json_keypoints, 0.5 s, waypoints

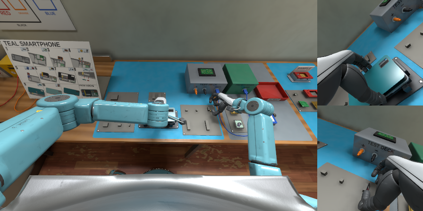R 476 -272 27, 1 43 -90, 100 -4 -1, 26, tips 16 19 106, 16 75 108, 7 43 74. L 423 -12 58, 2 0 -100, -100 0 -2, 72, tips 16 -2 124, 21 -88 125, 4 -89 125. Base. Head 0 58. Camera 138 0 586, 53 0 -85, 0 -100 0
{"right": {"points": [474.9, -324.2, 135.4, 453.5, -271.5, 27.4, 499.1, -273.4, 27.0], "thumb": [16.1, 18.7, 106.4], "index": [16.4, 75.3, 107.6], "middle": [6.6, 43.4, 73.9]}, "left": {"points": [420.9, -11.8, 177.5, 377.0, -12.3, 56.8, 468.7, -12.2, 58.3], "thumb": [15.5, -1.5, 124.4], "index": [21.2, -88.0, 125.2], "middle": [4.3, -88.6, 125.1]}, "base": [0.0, 0.0, 0.000], "head": [0.001, 1.013]}

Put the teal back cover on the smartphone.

{"right": {"points": [475.0, -324.0, 135.5, 453.7, -271.2, 27.4, 499.0, -273.1, 27.1], "thumb": [16.0, 18.7, 106.3], "index": [16.5, 75.3, 107.6], "middle": [6.6, 43.4, 73.6]}, "left": {"points": [419.5, -14.2, 174.8, 382.1, -12.7, 54.5, 458.9, -13.0, 55.1], "thumb": [15.9, -11.8, 124.8], "index": [21.0, -81.6, 125.3], "middle": [4.3, -84.5, 124.3]}, "base": [0.1, 0.1, 0.000], "head": [0.002, 1.010]}
